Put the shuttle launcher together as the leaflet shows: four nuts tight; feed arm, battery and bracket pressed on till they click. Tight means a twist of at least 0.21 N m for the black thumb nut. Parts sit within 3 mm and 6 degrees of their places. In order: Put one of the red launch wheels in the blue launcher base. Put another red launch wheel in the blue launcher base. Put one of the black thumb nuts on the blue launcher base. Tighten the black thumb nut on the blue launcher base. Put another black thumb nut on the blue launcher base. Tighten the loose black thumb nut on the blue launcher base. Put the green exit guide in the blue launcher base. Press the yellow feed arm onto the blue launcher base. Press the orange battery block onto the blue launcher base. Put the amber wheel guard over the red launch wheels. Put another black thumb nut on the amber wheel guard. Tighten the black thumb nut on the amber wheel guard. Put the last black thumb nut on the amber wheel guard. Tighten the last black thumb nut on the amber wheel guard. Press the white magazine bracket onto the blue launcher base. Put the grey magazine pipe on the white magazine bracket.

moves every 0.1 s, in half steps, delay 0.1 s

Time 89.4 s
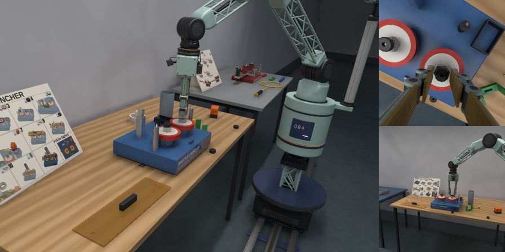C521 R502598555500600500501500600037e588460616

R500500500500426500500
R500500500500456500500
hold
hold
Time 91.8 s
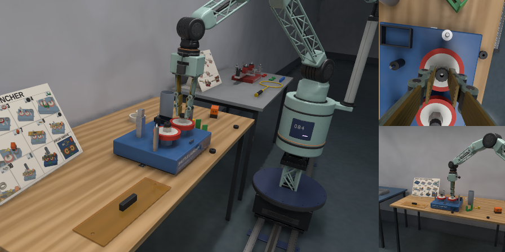C521 R502599555500600500585500448028e588460616

R499500502500582500500
R500500500500582500500
R500500500502584501500
R500500500500584500500
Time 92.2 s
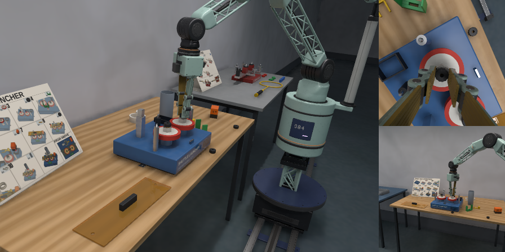C521 R502599555500600500540500408028e588460616

R499500502500584500500
R497500501500584500500
R500500500500584500500
R500500500500584500500
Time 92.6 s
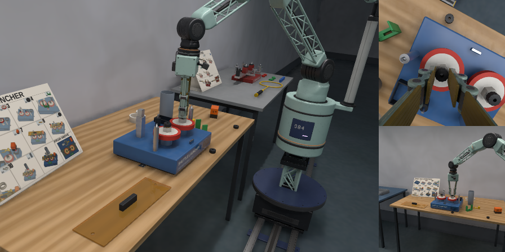C521 R502599555500600500479500402028e588460616

R500500500500584500500
R499500502500584500500
R499500502500582500500
R499500502501568498500
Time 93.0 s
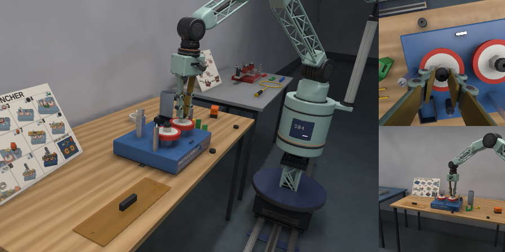C521 R502599555500600500427500432028e588460616

R499500502500548500500
R499500502500534500500
R500500500500528500500
R499500502500526500500
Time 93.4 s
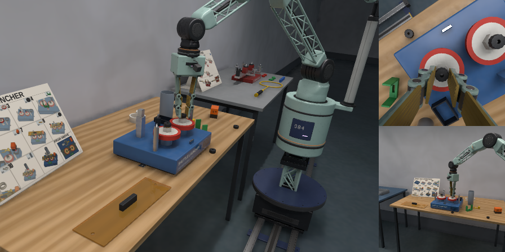C521 R502599555500600500408500461028e588460616

R499500502500526500500
R499500502500528500500
R499500502502528501500
R500500500500528500500
